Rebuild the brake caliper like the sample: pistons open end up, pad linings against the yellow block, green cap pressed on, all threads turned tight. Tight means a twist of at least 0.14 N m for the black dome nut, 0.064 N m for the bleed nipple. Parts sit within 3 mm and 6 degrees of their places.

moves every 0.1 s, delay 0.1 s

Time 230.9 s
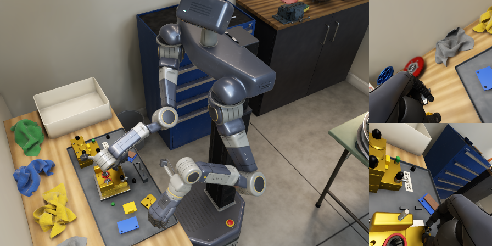C545 R421798485500600507508493599007t514531624i516562626m506545563r490543556l478542551e477741504 L475766400500600500578500562011t515472624i515434626m506457574r490460566l478461560e558758434

R502499502500451500500t501498500m500499508r500498507l501498506
R501499502500447500500l500499504
R501499502500446500500i500499499m500501504r500500503l500500503
R500499502500447500500m500500502r500500502l500500502e517534554
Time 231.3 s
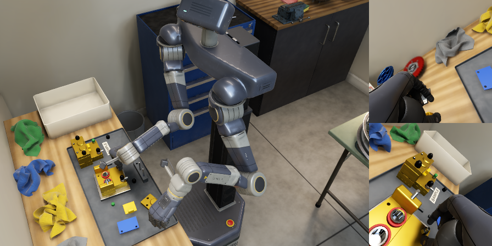C545 R422798486496600505437494577012t515528624i515566626m506544570r490541563l478540556e493756517 L475766400500600500578500562011t515472624i515434626m506457574r490460566l478461560e558758434

R500499502501447500500m500500502r500500502
R500499502501447500500m500500502r500500502
R500499502500447500500m500500502r500500502l501500501
R500499502499447500500m500500502
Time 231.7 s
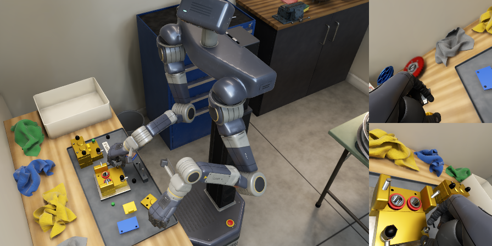C545 R422798486493600501400493506011t515528624i515565625m507544572r490541565l478540558e496770543 L475766400500600500578500562011t515472624i515434626m506457574r490460566l478461560e558758434

R500499502500448500500r500499501
R499500502500452500500l500499501
R499501502500457499500
R499502502500459499500
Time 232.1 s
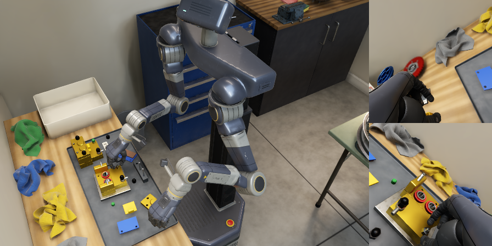C545 R421798486495600496424494435011t515528624i515565625m507544574r490540566l479539559e489774563 L475766400500600500578500562011t515472624i515434626m506457574r490460566l478461560e558758434

R499502502500459499500e498499482
R500502501499463500500
R499501500499471500500
R500501500499481500500
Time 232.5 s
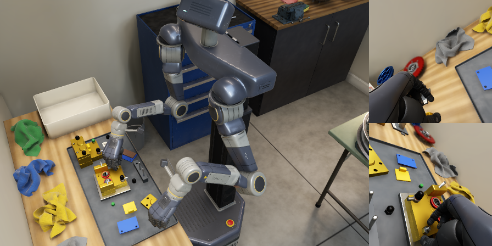C545 R421799486498600494471493404011t515528624i515565625m507544574r490540566l478539559e487774557 L475766400500600500578500562011t515472624i515434626m506457574r490460566l478461560e558758434

hold
hold
hold
hold
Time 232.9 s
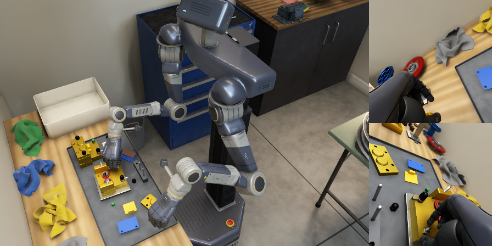C545 R421799485499600493483493402011t515528624i515565625m507544574r490540566l478539559e486773552 L475766400500600500578500562011t515472624i515434626m506457574r490460566l478461560e558758434

hold
R500500502
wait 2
R500499501
hold
Rt500502500i500498500
Rt500504500i500497500
Ri500497500
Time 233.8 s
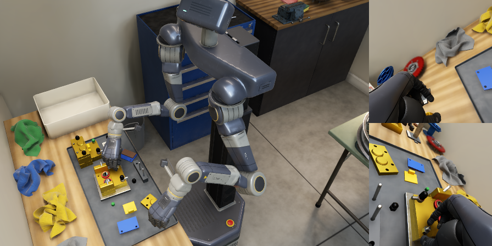C545 R421799486499600493482493402011t515529624i515565625m507544574r490540566l478539559e486773552 L475766400500600500578500562011t515472624i515434626m506457574r490460566l478461560e558758434

Rt500504500i500496500
Rt500503500
Rt500503500i500496500
Rt500503500i500496500
Rt500499500
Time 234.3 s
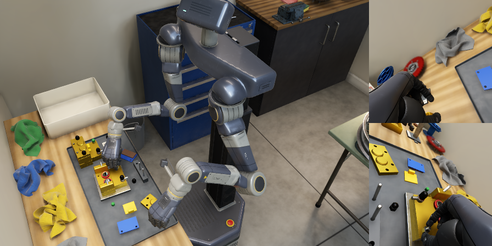C545 R421799486499600493482493402003t515534624i516560625m507544574r490540566l478539559e486773552 L475766400500600500578500562011t515472624i515434626m506457574r490460566l478461560e558758434

Rt501507498i501493498m500500499r500500499l501500499
Rt502517494i503484494m500500497r500500497l501501498
Rt503525490i505477489l501501497
R500500502500505500500m500500497r500500497
R501499501500511500500t502524490i504477489m500500497r500500497l500500498
R501500502500520500500m500500497r500500497l500500498
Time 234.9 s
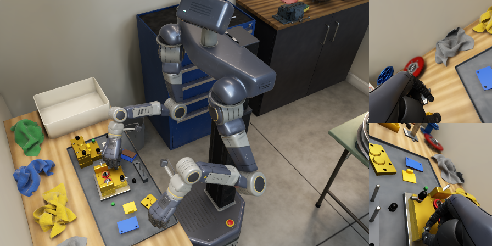C545 R421799486499600493477493403000t515536624i516558625m507544571r490540563l479540557e486773553 L475766400500600500578500562011t515472624i515434626m506457574r490460566l478461560e558758434

R501500502500529500500t503524490m500500497r500500497l500500498
R502500501500535500500m500500497r500500497l501501498
R502499501500539500500
R501499501500541500500t508523491i501477489m500500497r500501497l500501498
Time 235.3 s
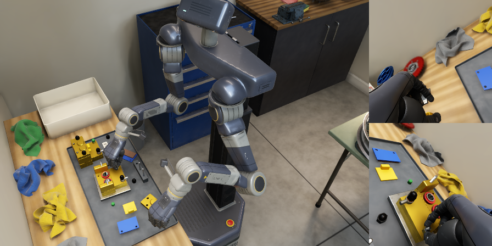C545 R421799486496600495436494423000t511537623i520557625m507544567r490540560l479540554e488774564 L475766400500600500578500562011t515472624i515434626m506457574r490460566l478461560e558758434

R501499500499544500500
R501499501499547500500t510523491m500500497l500500498
R500499501500548500500i504478490m500501498r500501499l500501498e513494457
R500500500500549500500
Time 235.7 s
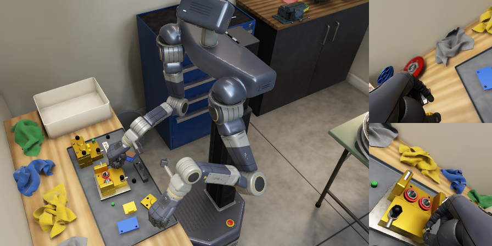C545 R421799486494600498402494481000t514536624i516557625m507544564r490541557l478541552e488774559 L475766400500600500578500562011t515472624i515434626m506457574r490460566l478461560e558758434

R501500500500549500500
R500500500500548500500r500501499
R500500500500546500500
R499499500500540500500
